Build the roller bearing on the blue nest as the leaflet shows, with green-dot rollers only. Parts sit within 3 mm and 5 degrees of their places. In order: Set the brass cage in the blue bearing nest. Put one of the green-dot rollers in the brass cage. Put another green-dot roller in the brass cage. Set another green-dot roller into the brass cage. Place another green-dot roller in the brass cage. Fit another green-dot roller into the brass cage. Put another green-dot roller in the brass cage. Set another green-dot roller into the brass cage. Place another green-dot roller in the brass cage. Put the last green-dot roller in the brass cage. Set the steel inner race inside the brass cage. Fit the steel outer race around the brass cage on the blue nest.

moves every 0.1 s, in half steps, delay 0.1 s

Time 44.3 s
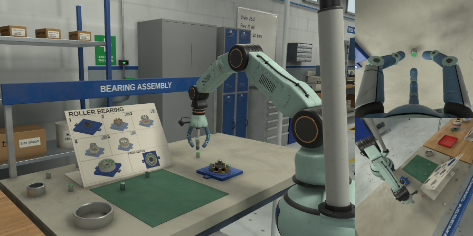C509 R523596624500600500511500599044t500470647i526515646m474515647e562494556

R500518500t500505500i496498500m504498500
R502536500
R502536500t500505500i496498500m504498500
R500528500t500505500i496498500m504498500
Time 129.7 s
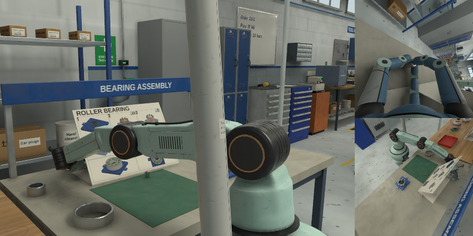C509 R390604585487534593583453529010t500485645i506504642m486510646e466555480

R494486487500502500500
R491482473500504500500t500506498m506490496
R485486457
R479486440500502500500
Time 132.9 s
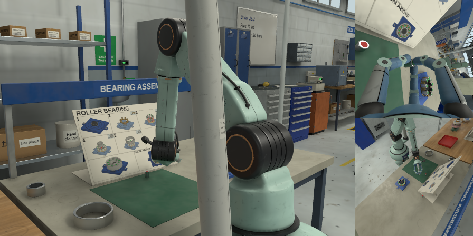C509 R490589559501534594587453516010t500484646i506503641m485509646e500483481

R559532557500502500500
R544538545
R530542529m506490495
R516538514
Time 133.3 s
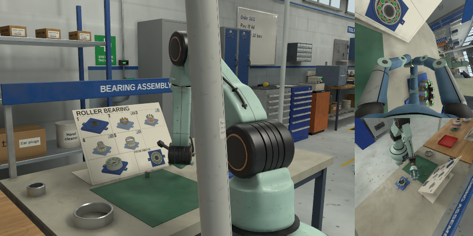C509 R502596571502533594587453515010t500484646i506504641m485509646e507490492

R507530505
R500522500
R500518500
R500512500
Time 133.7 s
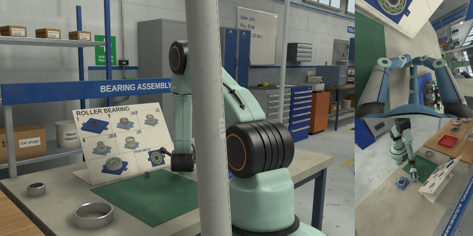C509 R504603572502533594587453515011t500484646i505503641m484508646e507497498

R500506500
R498502500
hold
hold
hold
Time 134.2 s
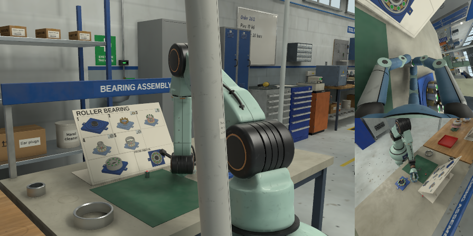C509 R503604572502533594587453515011t500484646i505503641m484508646e507498498

R500500500t500503499m504495498
R500502500t500499500m501500500
Rt500498500i502501500m498501500
Rt500496500i504502501m496502500
Rt500490500i512507503m491505500
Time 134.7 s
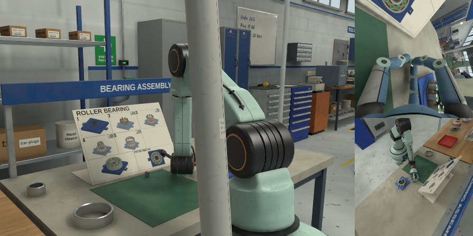C509 R503604572502533594587453515015t500481646i507504641m482509646e507498498

Rt500488500i516509504m490506500
Rt500491500i515508504m494504500
Ri510506502
Ri506503501
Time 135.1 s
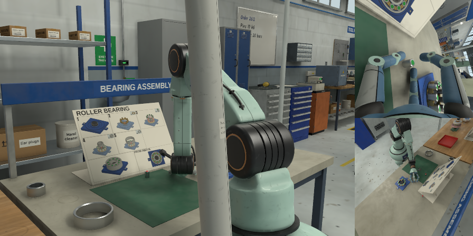C509 R503604572502533594587453515041t500470646i523513646m474514646e507498498

Ri503502501
R500498500
R500486500502500502500
R500472500
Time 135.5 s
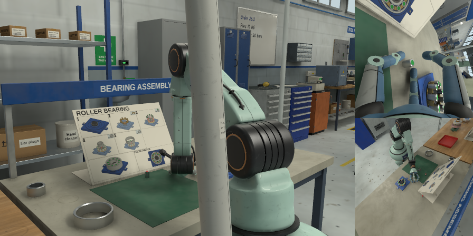C509 R503604572502533594587453515043t500470646i526515646m474514646e507498498

R502466500494498501500
R502468500486496500500
R500478500476494499500
R498486502468490498500
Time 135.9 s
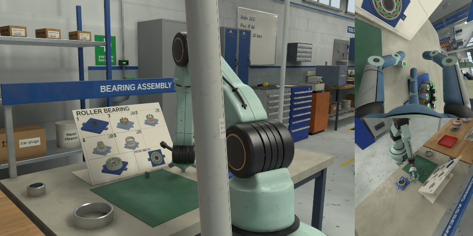C509 R504597572500539592587454520044t500470646i526515647m474514646e510490494

R500490502467488496500
R500490502467488496500
R498490502465486494500
R498490502467484494500
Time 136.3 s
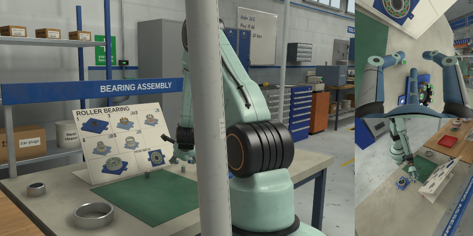C509 R503596572494561579582458538044t500470646i526515647m474515646e516480487

R498492500467484494500
R500492502467484492500
R498492502469482492500
R498492502471482491500
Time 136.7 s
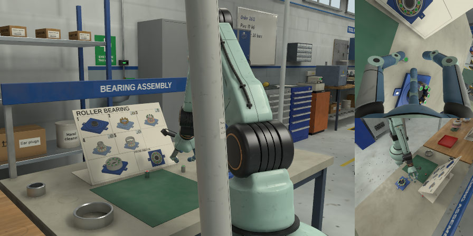C509 R503594572490578561574465557044t500470646i526515647m474515646e521475484

R498496502471482491500
R498498502471482489500
R498502504471480489500
R498504504471480489500
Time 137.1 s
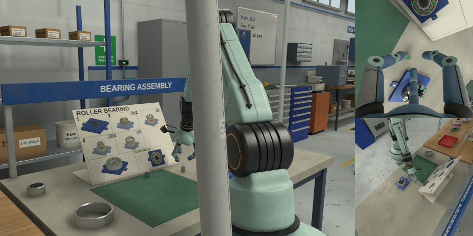C509 R503594572490592539560475576044t500470646i526515647m474515646e523477486

R498506502471482489500
R498506502471482489500
R498506504473482489500
R498504504473482489500
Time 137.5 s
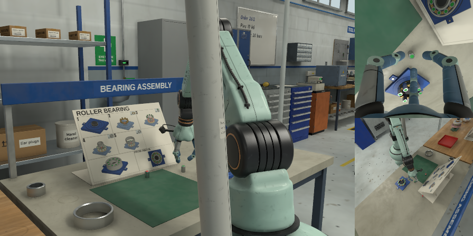C509 R503595572494598517547488587044t500470646i526515647m474515646e522483492

R498504502477484491500
R500504500481486492500
R500504500485490496500
R498502502492494497500
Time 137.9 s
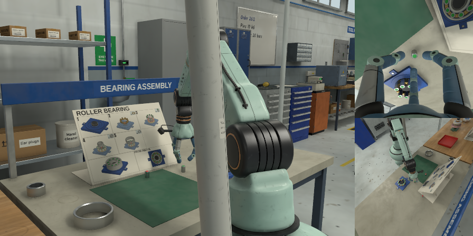C509 R503596572499600501537499593044t500470646i526515647m474515646e521489498

hold
hold
hold
R506518503t500504500i496497500m504498500
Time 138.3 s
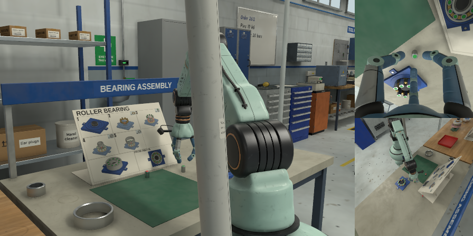C509 R503596572500600500536500593044t500470646i526515647m474515646e521490498

R511534505
R508536503t500504500i496497500m504498500
R502528502t500504500i495498500m504498500
R500520500t500504500i495498500m504498500
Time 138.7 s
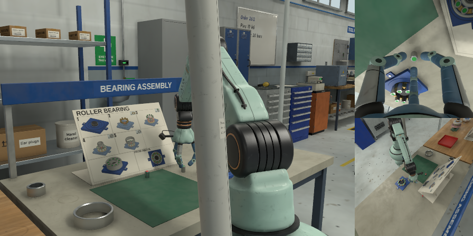C509 R504603573500600500536500593034t500475646i521512647m478512646e521494501

R500510500t500504500i495498500m504498500
Rt500504500i496497500m504498500
Rt500504500i496497500m504498500
Rt500504500i496497500m504498500
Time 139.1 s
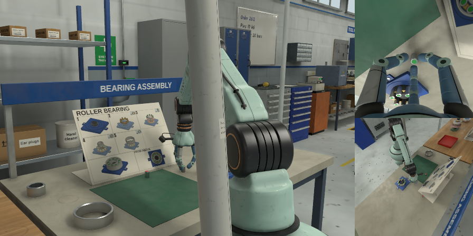C509 R504604573500600500536500593024t500479646i517510647m482510646e521494501

Rt500504500i495497500m504498500
Rt500504500i495497500m504498500
Rt500504500i495497500m504497500
R500498500t500501500i498499499m501499500
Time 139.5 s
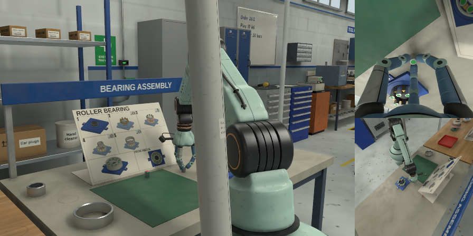C509 R504604573500600500536500593015t500484647i512507648m486508647e521494501

R500488500t500504498i493496496m506496497
R502472500t500508495i488493492m511494493
R512450497500506500500t500511494i486492491m514492491
R525436491498512498500t500510495
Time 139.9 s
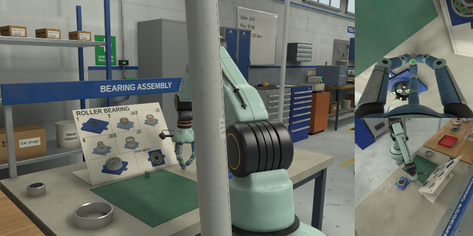C509 R505600573500600500537500593013t500484646i511506646m487507646e521493500

R552444482498516498500t500506497i491495495m509496495
R577466473500518500500
R589482471500522500500
R591492469498524500500t500507497m510495495
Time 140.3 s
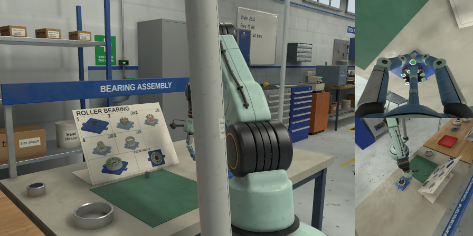C509 R518590568500600500548500588013t500484646i511506646m487507646e527484494

R593498469500524498500t500508496i490494494m511494494
R591502469500524498500
R578508475500522498500t500507497i491495495m510495495
R560516481498520498500m509496496
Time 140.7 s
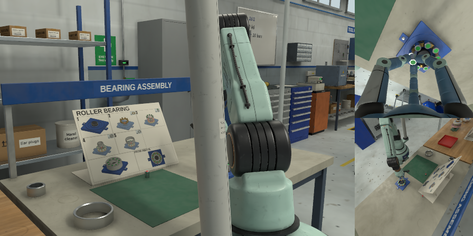C509 R538590562500600500564500577013t500484646i511506646m487507646e535478490

R535522488498518500500
R509522495500514500500i492495495
R500514500500508498500
hold
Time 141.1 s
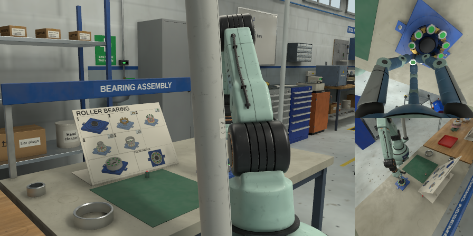C509 R545594560500600499573500569013t500484646i511506646m487508646e539479491

hold
hold
R496504500
R494510503
R496516502
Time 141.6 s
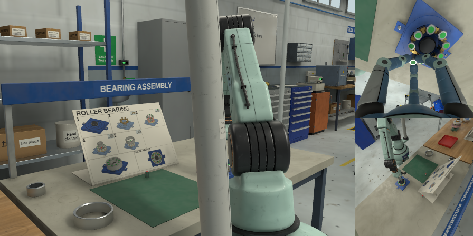C509 R544594560501600499573500569013t500484646i511506646m487508646e539479491

R500520502
R500518500
R500514500
R500508500
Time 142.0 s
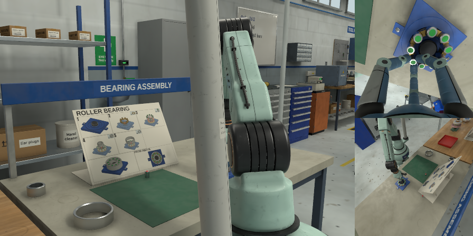C509 R544599560501600499573500569013t500484646i511506646m487508646e539481494

R500502500
hold
hold
R500500500t500505498i494496497m507496496
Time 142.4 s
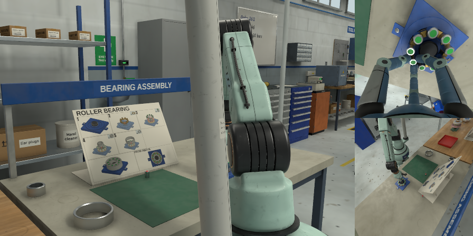C509 R544599560501600499573500569013t500484646i511506646m487508646e539481494

R500502500t500502499i498499499m502499499
Rt500499500i501501500m499501500
Rt500497500i503502500m497502500
Rt500495500i504502500m496502500
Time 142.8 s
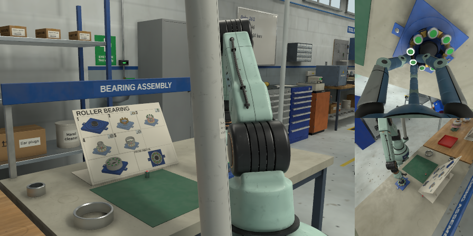C509 R544599560501600499573500569016t500483646i512507646m486508646e539481494

Rt500485500i515508500m487507500
Rt500489500i512507500m486508500
Rm491505500
Rt500498500m497501500
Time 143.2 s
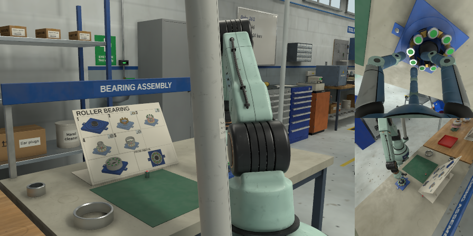C509 R544600560501600499573500569041t500471646i524513646m475515646e539481494

R500498500t500503501i496498501m503498501
R500486500502498502500i496498501m508495501
R498470498502494502500t500504500i496498500m504498500
R475456493500492502500t500505500i496498500m505497500
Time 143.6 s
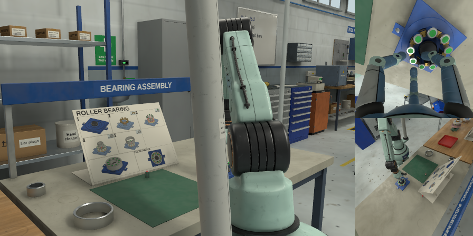C509 R544597560500600500572500570037t500473647i522513647m477513647e539481493

R448448484500490502500t500503499i496497498m503498498
R425460477502490504500t500506498i492495497m508496497
R408478471502490504500t500501500i498499499m502499499
R402492471500488504500t500504499i495497498m506497498
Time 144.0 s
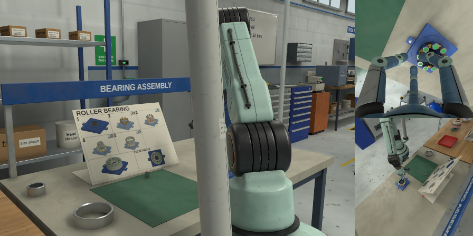C509 R531588556498600501567500575024t500478645i517509645m483510645e535474486

R400498472500488504500t500499502i503502502m497501502
R402500469502488504500t500502500i498499500m502499500
R402498469503486506500t500499501i504502502m496502502
R404500469503484506500t500499500
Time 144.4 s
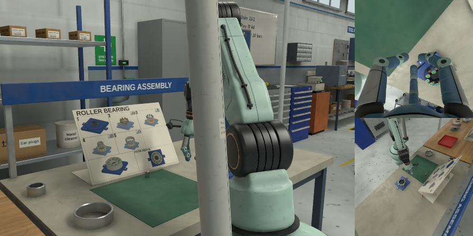C509 R506588548495600503558501582023t500479646i516509646m484509646e524471480

R404500469503484506500i503502501
R402500469503484506500
R400500470505484505500
R402500471505484505500
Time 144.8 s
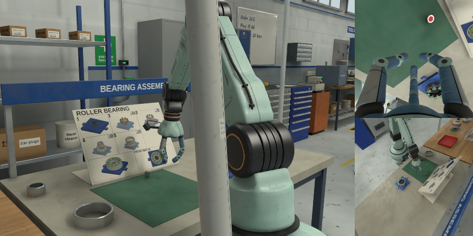C509 R484588541492600505547500588028t500478646i519511647m481511647e517471476

R402500469503484506500
R402502469503484506500
R402500471504484503500
R402500471504484503500
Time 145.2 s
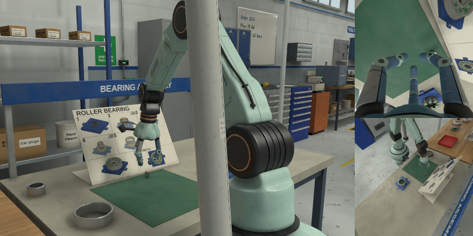C509 R465588535488599506538499593028t500478646i519511647m481511647e511472474

R402500469505484505500
R402502469505484505500
R402500469505484505500
R402500469505484505500
